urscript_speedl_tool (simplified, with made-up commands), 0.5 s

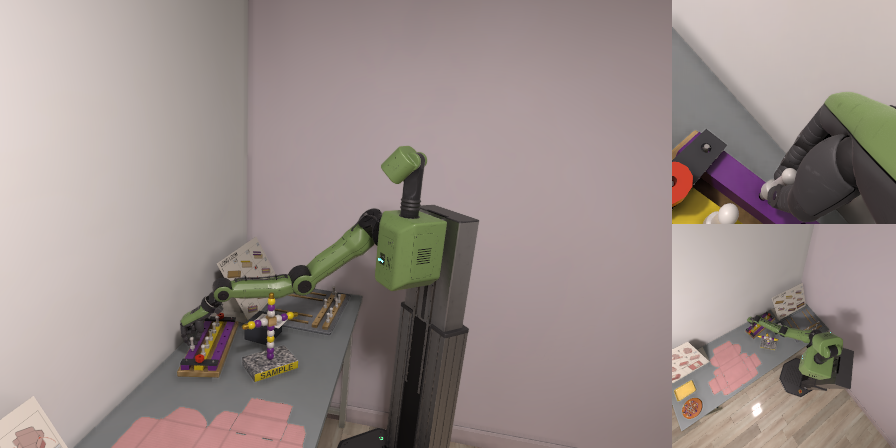R -463 817 1290, 0 100 0, -99 0 -14, 0, tips 15 38 124, 16 58 125, 6 45 63, -10 43 56. Base. Camera 895, 2 26 96, 100 -6 0

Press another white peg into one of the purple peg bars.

speedl(in_tool([0.000, 0.000, -0.004, 0.00, 0.00, 0.00]), a=5)
rq_move(255)
set_thumb([0.000, 0.000, 0.000])
set_index([0.000, 0.000, 0.000])
set_middle([0.000, 0.000, 0.000])
set_ring([0.000, 0.000, 0.000])
set_base([0.000, 0.000, 0.000])
